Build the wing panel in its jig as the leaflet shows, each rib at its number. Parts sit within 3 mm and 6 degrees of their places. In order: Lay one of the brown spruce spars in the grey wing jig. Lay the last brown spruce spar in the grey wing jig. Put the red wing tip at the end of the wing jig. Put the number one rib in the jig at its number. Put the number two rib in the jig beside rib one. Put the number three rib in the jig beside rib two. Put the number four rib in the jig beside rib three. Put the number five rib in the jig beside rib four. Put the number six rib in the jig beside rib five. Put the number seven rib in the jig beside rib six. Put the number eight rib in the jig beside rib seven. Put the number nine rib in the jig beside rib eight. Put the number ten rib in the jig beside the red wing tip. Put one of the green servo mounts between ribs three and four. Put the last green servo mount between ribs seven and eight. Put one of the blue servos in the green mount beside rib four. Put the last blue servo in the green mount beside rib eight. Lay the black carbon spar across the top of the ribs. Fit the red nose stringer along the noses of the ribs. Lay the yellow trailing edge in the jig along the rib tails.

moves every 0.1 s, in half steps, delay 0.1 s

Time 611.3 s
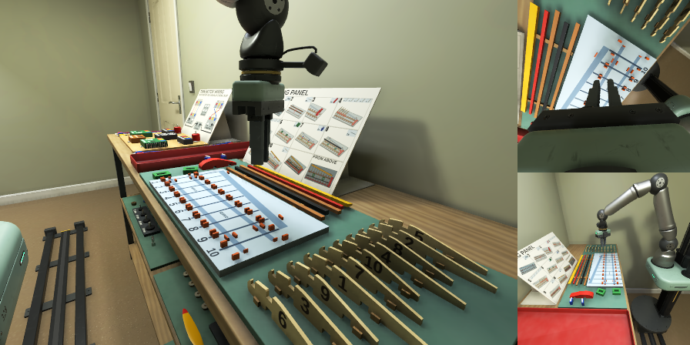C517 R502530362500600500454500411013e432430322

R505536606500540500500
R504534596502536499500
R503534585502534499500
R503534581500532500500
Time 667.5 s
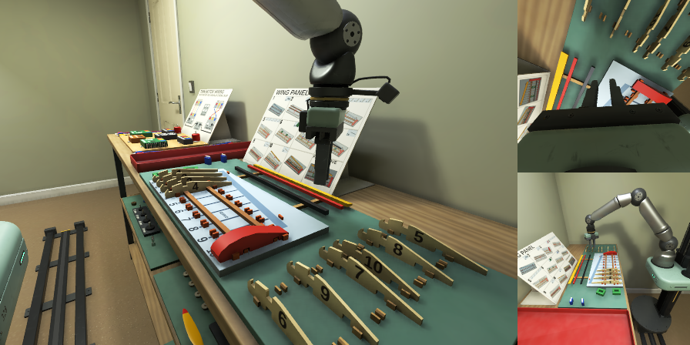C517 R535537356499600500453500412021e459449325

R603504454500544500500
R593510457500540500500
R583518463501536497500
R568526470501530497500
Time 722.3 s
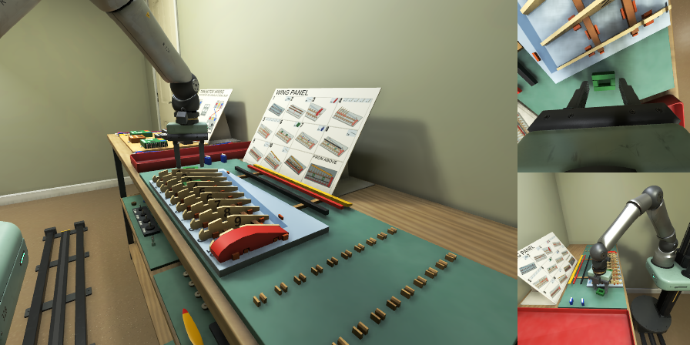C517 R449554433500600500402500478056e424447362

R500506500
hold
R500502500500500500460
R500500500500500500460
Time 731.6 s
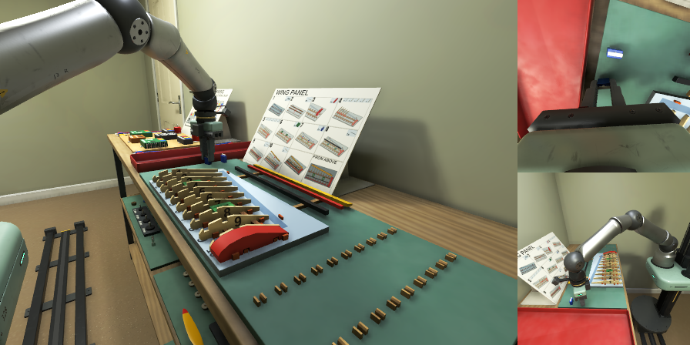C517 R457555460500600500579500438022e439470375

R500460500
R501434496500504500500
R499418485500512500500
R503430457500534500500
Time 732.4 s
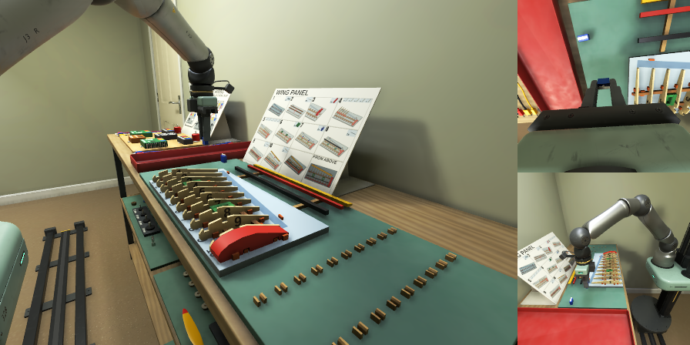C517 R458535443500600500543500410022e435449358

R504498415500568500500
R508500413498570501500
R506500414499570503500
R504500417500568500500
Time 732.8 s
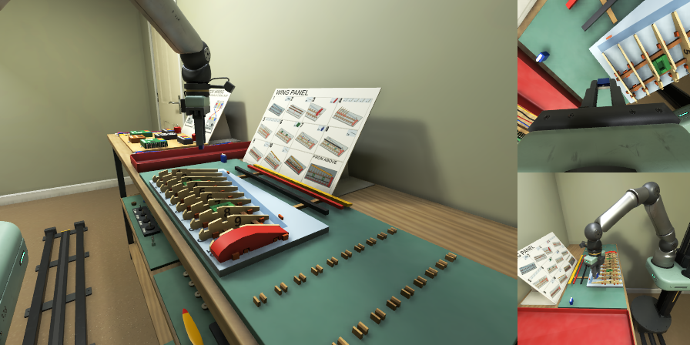C517 R460535424500600500490500400022e429438346

R506500416500568500500
R505502418498566501500
R504506423498562501500
R502512436500552500500
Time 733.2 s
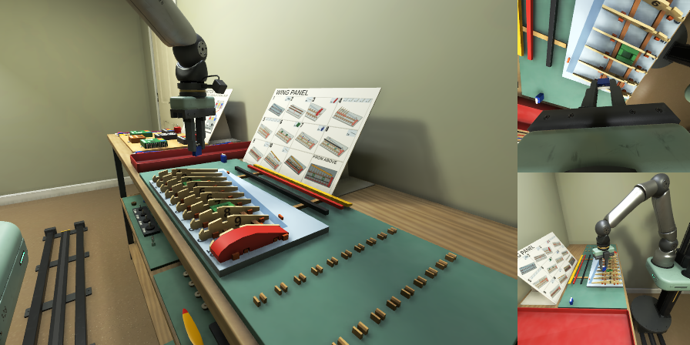C517 R461535405500600500442500419022e422431336

R504516448500542500500
R503528459500534500500
R502538468500526500500
R500538481500514500500
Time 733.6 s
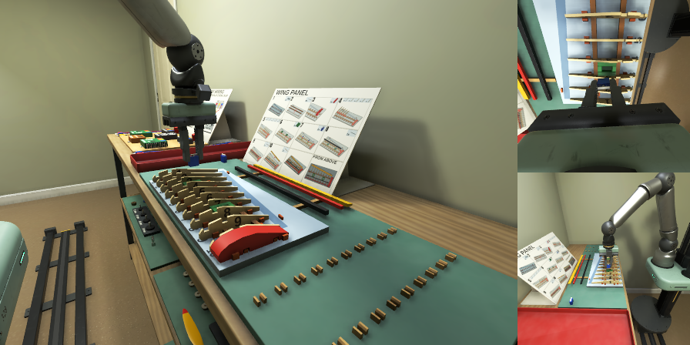C517 R462540394500600500420500441022e420429333

R500532494
R500520500
R500510500
R500504500
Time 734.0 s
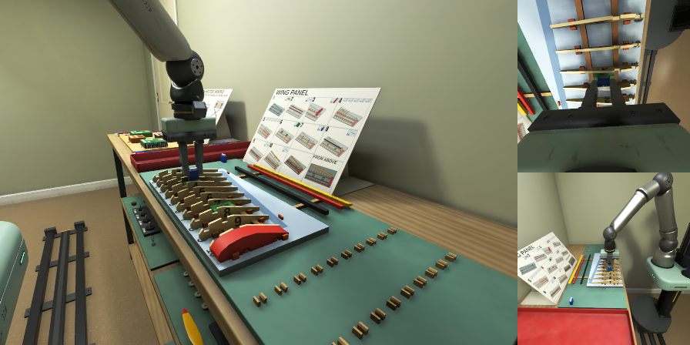C517 R462546393500600500417500444022e422430335

hold
hold
hold
R500504500
R500510500
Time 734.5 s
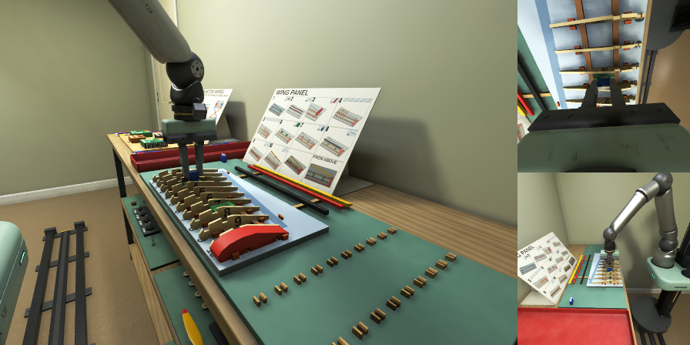C517 R462547393500600500417500444022e422431335

R500514500
R500514500
R500514500
R500514500
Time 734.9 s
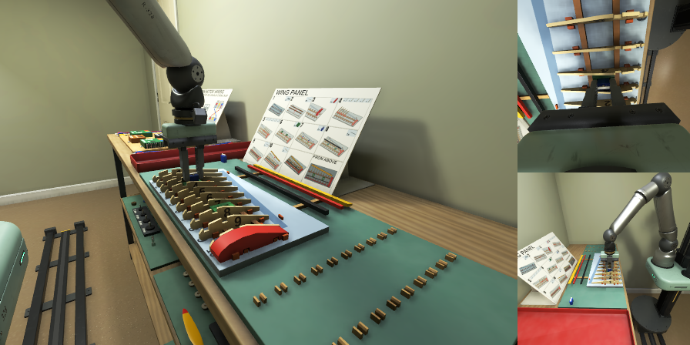C517 R462550393500600500417500444022e423432337

R500508500
hold
hold
R500502500500500500510
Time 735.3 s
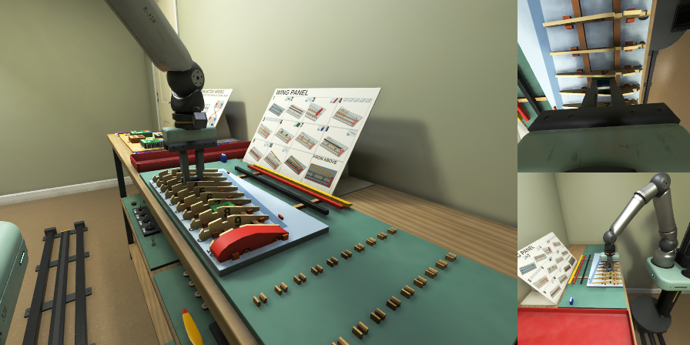C517 R462551393500600500417500444022e424432337

hold
hold
hold
R500488500
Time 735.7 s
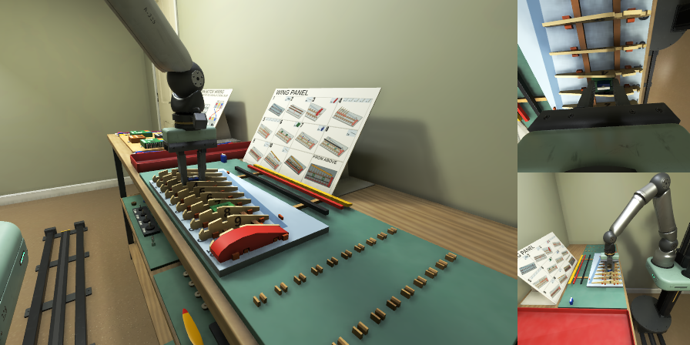C517 R462551393500600500417500444032e424432337

R500470500
R501454515500490500500
R505442541500474500500
R508448571500456500504
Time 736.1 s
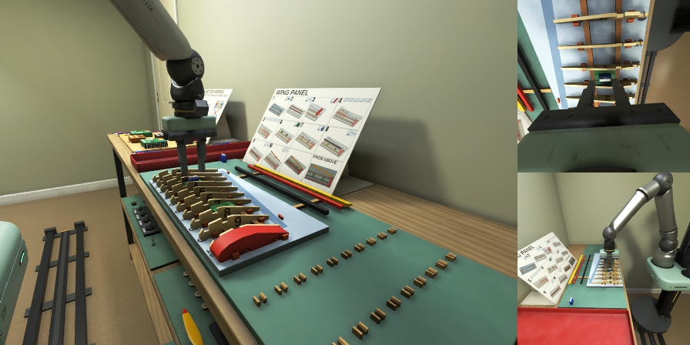C517 R462542397500600501423501436032e421430335

R509466594500442500500
R512484608498434501500e545540553
R513494611500430500500
R514500609500430500500
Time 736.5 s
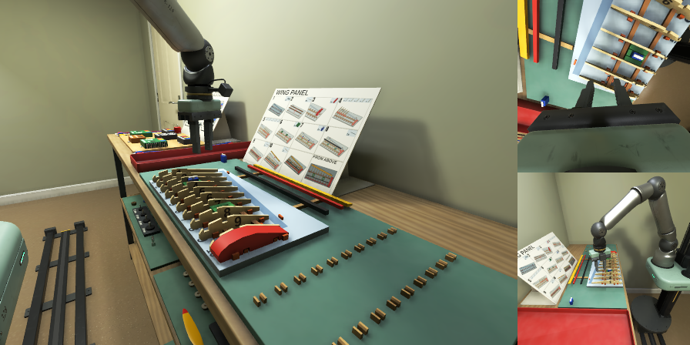C517 R465536420500600500463500407036e430439346

R512502610500430500500
R512502610502430499500
R512502610502430499500
R512506608502432499500
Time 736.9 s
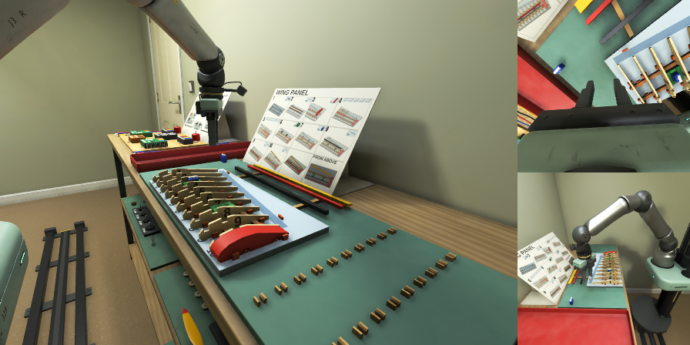C517 R467536444500600500517500401036e438454362

R511514604502436499500
R510522589502444499500
R509534573499454498500
R505538549499470498500
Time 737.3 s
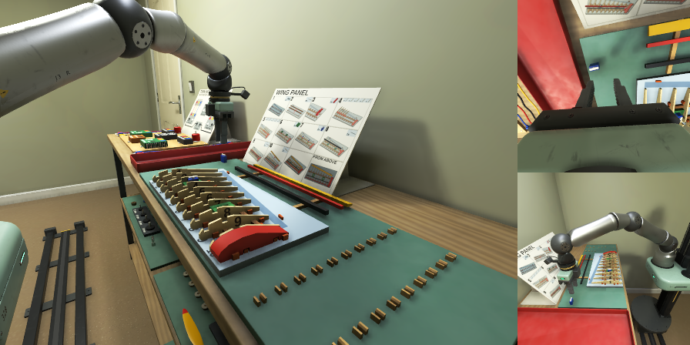C517 R470541464500600499557500418036e439478379

R501536523502486499500
R502526506
R503514501
R499506503
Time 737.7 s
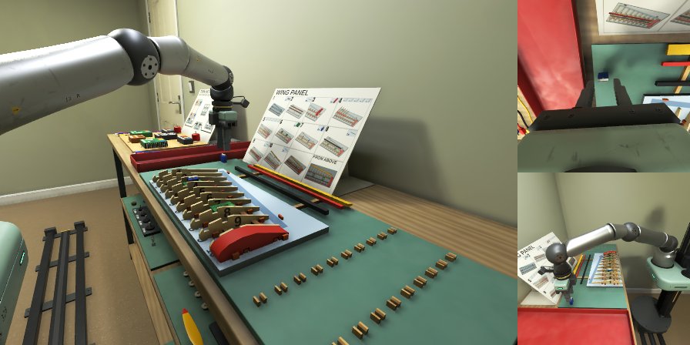C517 R470547467500600500562500421036e439484382

hold
R500502500
hold
hold
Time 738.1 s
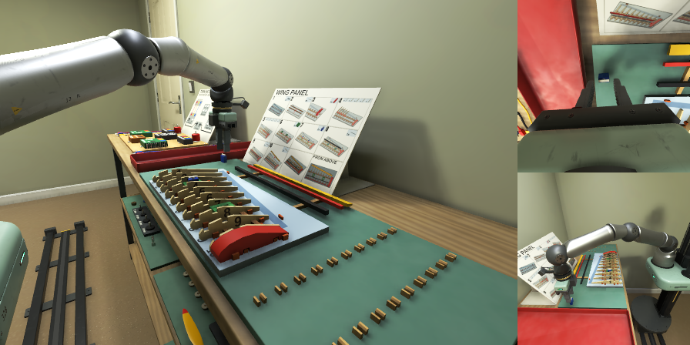C517 R470548467500600500562500421036e439484382

R500512500500498500500
R500528500500496500500
R500532500
R500526500
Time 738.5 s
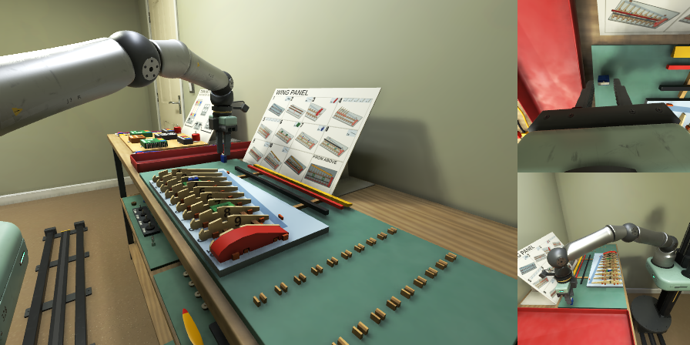C517 R470552467500600500563500422036e440485382

R500516500
R500508500
hold
R500500500500500500464
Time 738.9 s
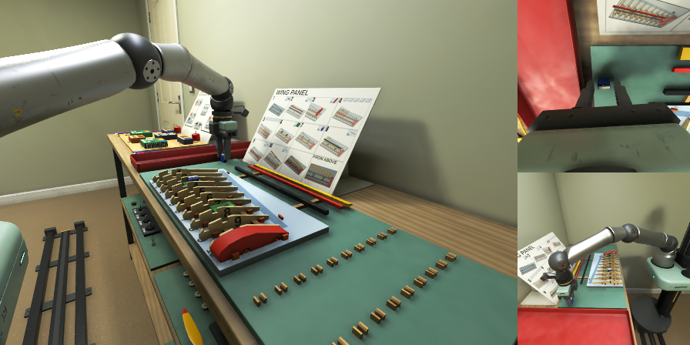C517 R470555467500600500563500422036e440485382

hold
hold
hold
R500498500
R500482500
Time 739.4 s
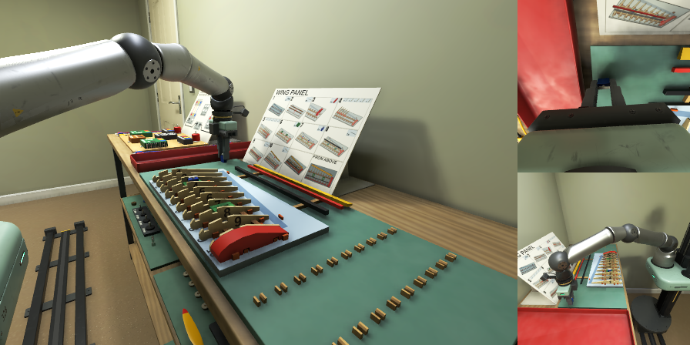C517 R470555467500600500563500422022e440486382

R500460500
R500430494500504500500
R502414480500508500500
R507430449500522500500
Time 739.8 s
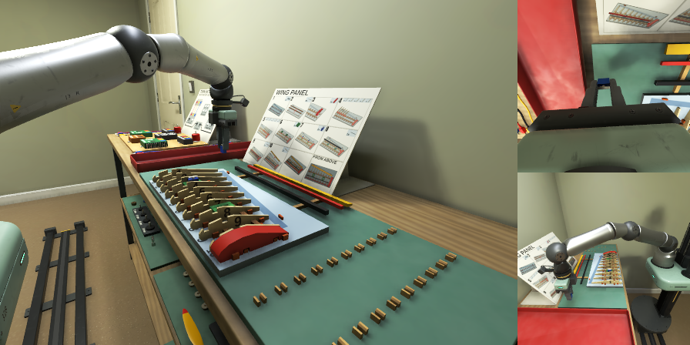C517 R470541465500600500561500420022e439479380

R512458420500534500500e520398424
R514474401500544500500e515396411
R514484388499550503500
R515492377499554503500
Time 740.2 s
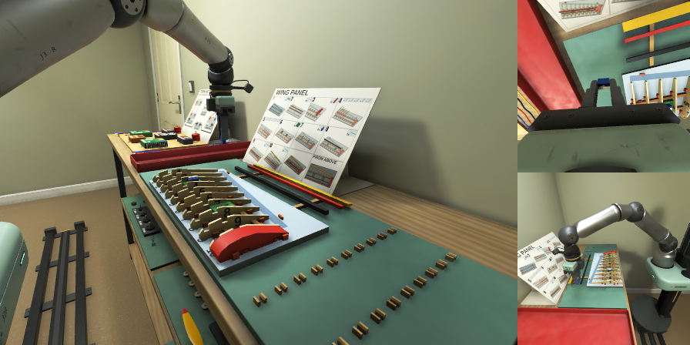C517 R473534444500600500532500405022e441456361

R516498375498554501500
R515500377498554501500
R515500377498554501500
R517500377500554500500
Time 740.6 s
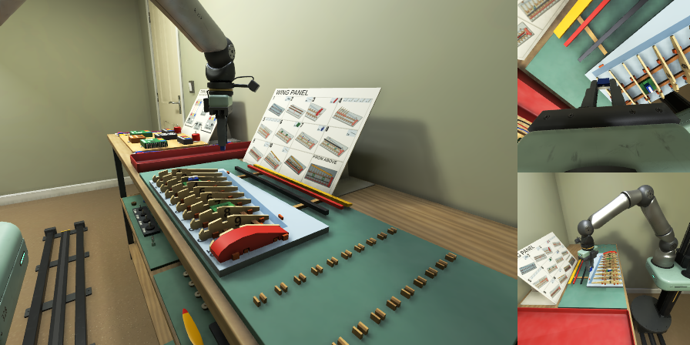C517 R477534416500600500490500401022e436440343

R515500377500554500500
R515500377498554501500
R517500377498554501500
R517502383501552502500
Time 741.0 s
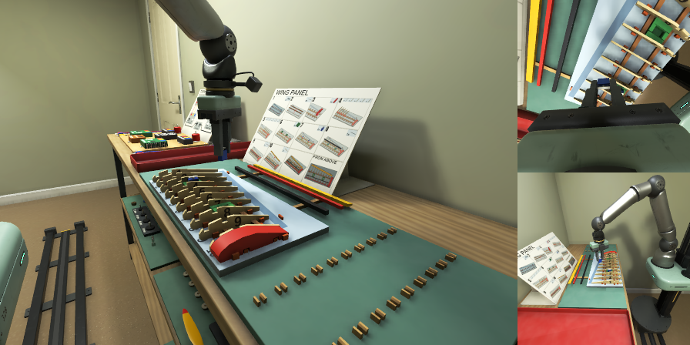C517 R480534389500600500450500414022e428431329

R515506390501548502500
R513510403498542501500
R511514423498534501500
R508524441498526501500
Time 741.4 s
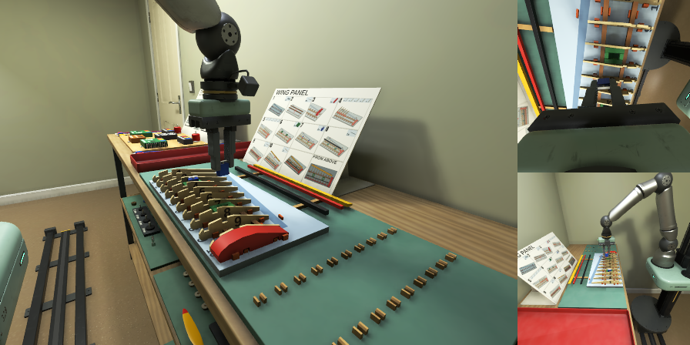C517 R483536367500600500424500435022e423427322

R507536449500522500500
R504540467499514498500
R501538485499506498500
R499528498
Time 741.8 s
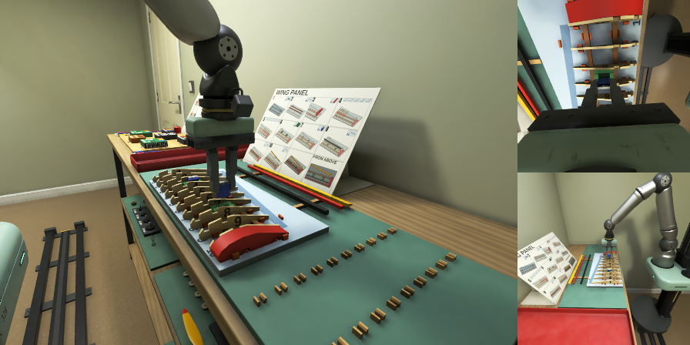C517 R484544360500600500417500444022e426428321

R500514500
R501506502500500500500
hold
R500500500
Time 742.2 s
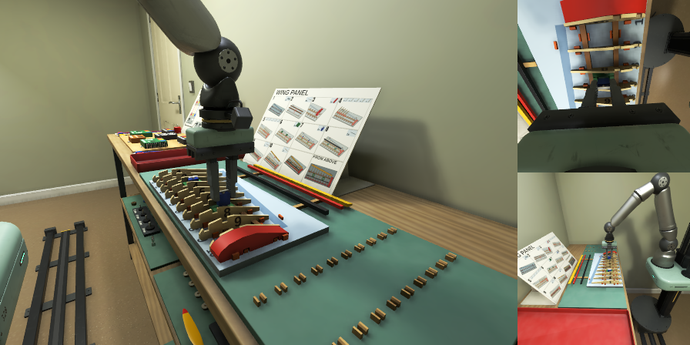C517 R484547360500600500417500444022e427429322

hold
hold
R500504500
R500510500
R500514500
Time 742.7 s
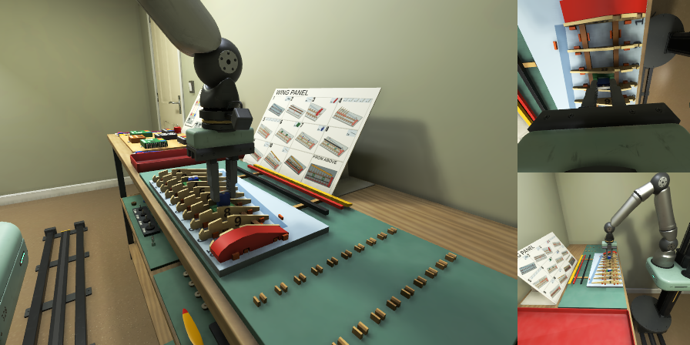C517 R484548360500600500417500444022e427429322

R500514500
R500514500
R500514500
hold
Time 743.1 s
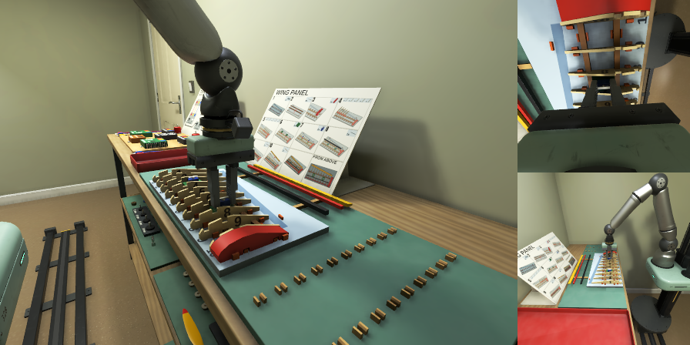C517 R484551360500600500417500444022e429430323

R500502500
hold
hold
R500502500500500500510
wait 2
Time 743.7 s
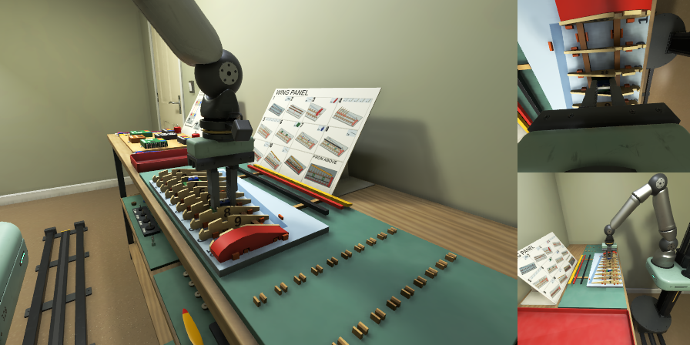C517 R484551360500600500417500444032e429430324

hold
R500490500
R500476500
R506462513500500500481
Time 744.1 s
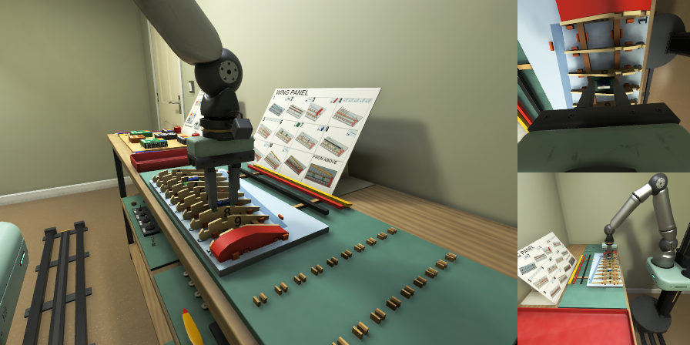C517 R484549360500600500417500444032e428429323

R522452535e499498498
R538460559
R553476579
R557488593
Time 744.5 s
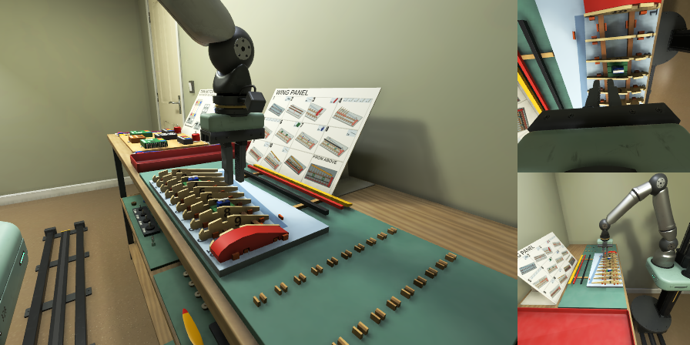C517 R492540372500600500417500444013e432432326

R561496596
R559502592
R556510589
R545520574
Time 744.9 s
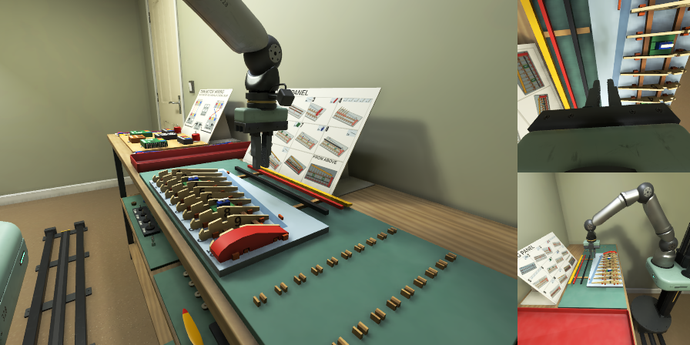C517 R505540393500600500417500444013e444443339

R531536551
R517540526
R508534510
R501522502
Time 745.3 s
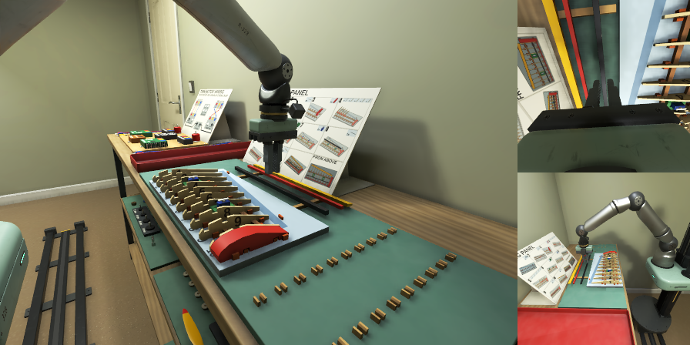C517 R510548400500600500417500444013e449450345

R499514498
hold
hold
R500500500
hold
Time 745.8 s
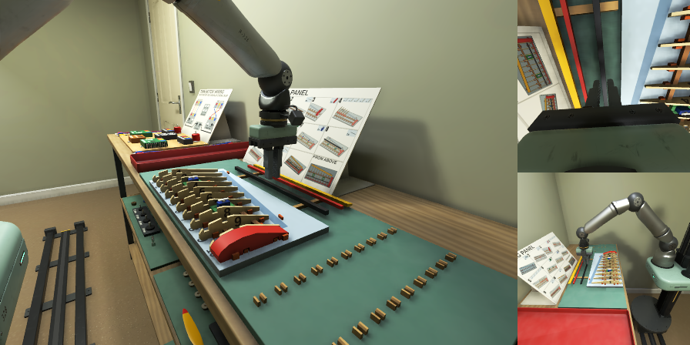C517 R509550400500600500417500444013e450451346

hold
R500512500
R500524500
R500526500
R500520500
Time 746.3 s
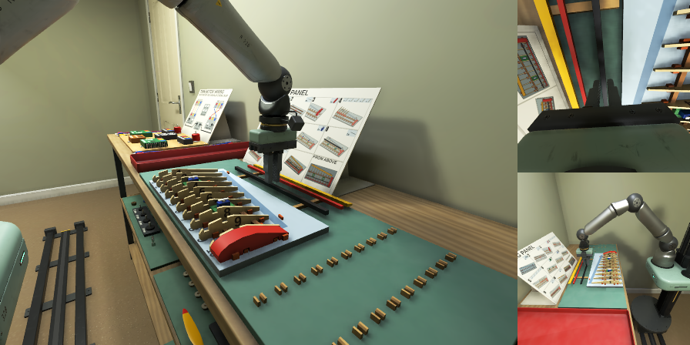C517 R509554400500600500417500444013e451452347

R500514500
hold
R500502500
R500502500500500500487
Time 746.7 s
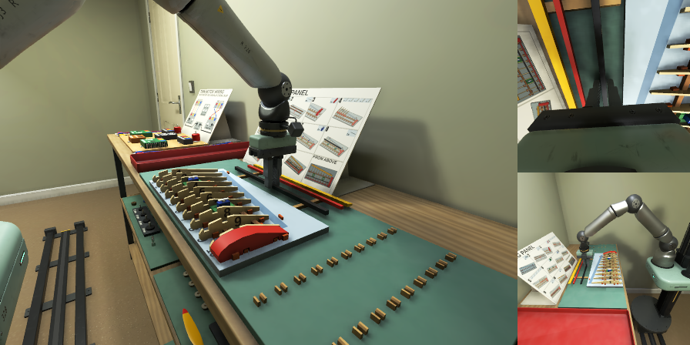C517 R509556400500600500417500444013e451453347

hold
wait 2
R502498499
R502482499
R497460499e493484485
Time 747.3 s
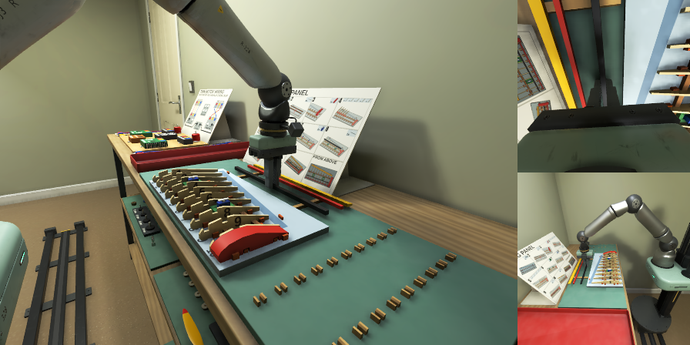C517 R510555400500600500417500444009e451452347

R487436492
R473424481
R440442463
R413468444
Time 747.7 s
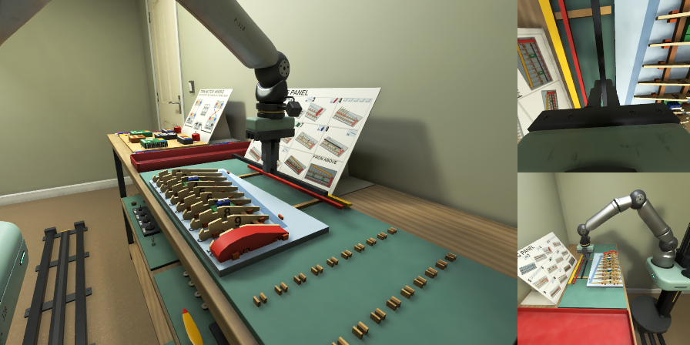C517 R505541397501600500417501444009e443442340

R399486434
R396496433
R402502437
R413506444
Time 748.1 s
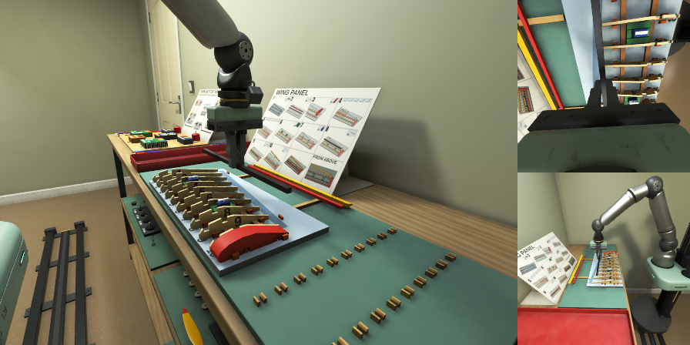C517 R483539382501600500417501444009e426430328

R428514454
R447522465
R468528479
R484528490
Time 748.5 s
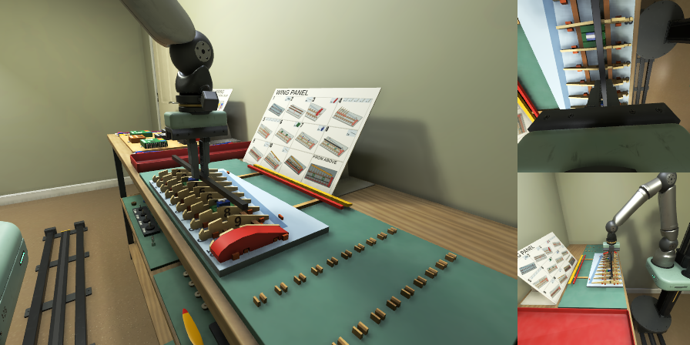C517 R468543373501600500417501444009e419426324

R495520497
R500510500
hold
R500500500
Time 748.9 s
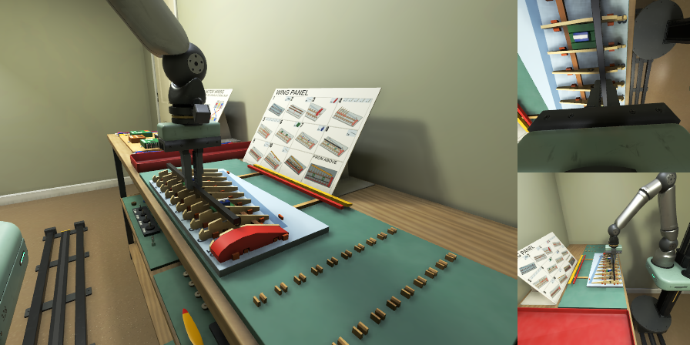C517 R467546372500600500417500444009e420427325

hold
hold
hold
R500506500
R500514500
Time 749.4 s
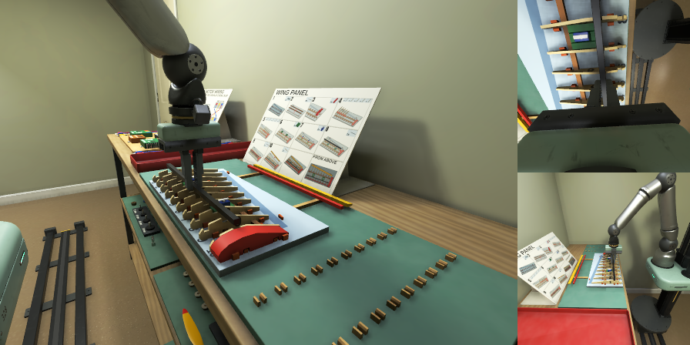C517 R467546372500600500417500444009e420427325

R500518500
R500516500
R500512500
hold
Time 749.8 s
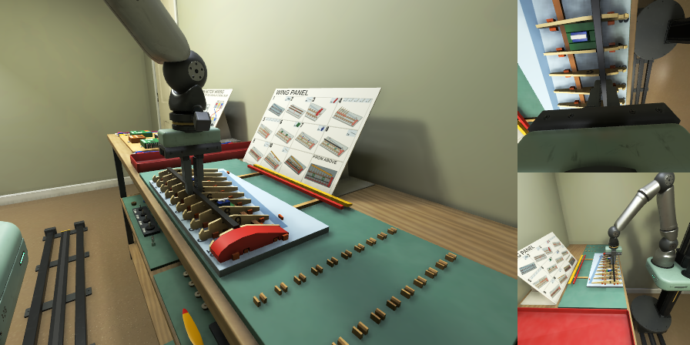C517 R467550373500600500417500444009e422428326

hold
R500502500500500500510
R500502500500500500507
hold
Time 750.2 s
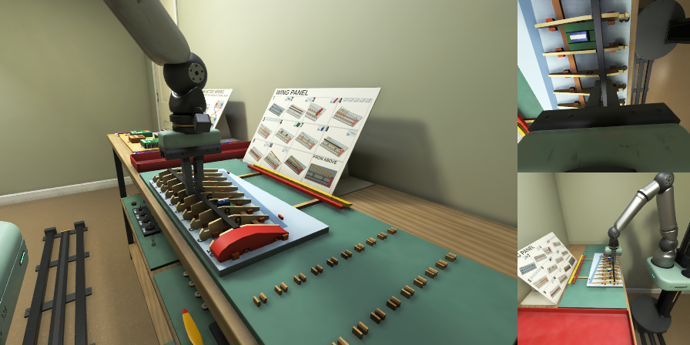C517 R467550372500600500417500444017e422428326

hold
R500490500
R500474500
R513460508
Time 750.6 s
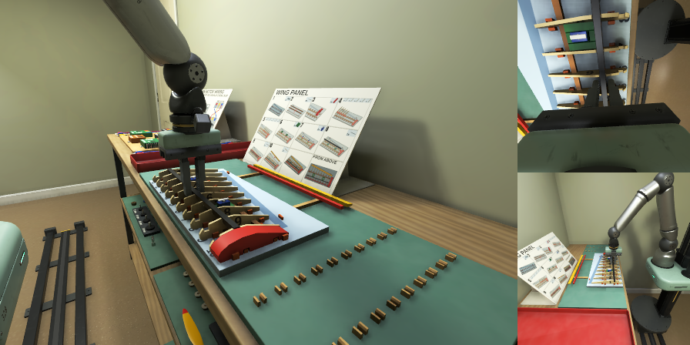C517 R467549372500600500417500444016e420427325

R538454526
R565460544500500500495
R585476554e556528530
R596488561
